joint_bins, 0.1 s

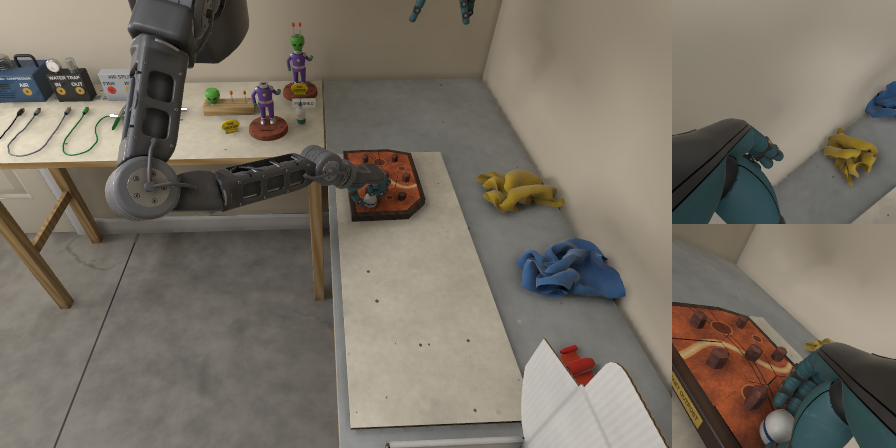R joints -14 55 -27 121 26 -29 16, 398 -202 49, 18 14 -97, 82 53 23, 34, tips 14 22 124, 24 71 126, 7 72 126, -10 43 56. L joints 89 23 -74 105 57 -97 75, 532 3 412, 0 0 -100, -100 0 0, 96, tips 15 12 123, 21 -106 124, 4 -106 125, -13 -107 122. Torso joints 595. Base. Camera 362 -1014 762, -4 71 -71, 100 6 0

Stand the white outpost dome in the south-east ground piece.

128 128 128 128 128 128 128 110 128 126 128 128 130 128 128 131 128 128 128 129 128 128 128 128 128 128 128 255 128 128 128 128 128 128 128 128 128 128 128 128 128 128 128 128
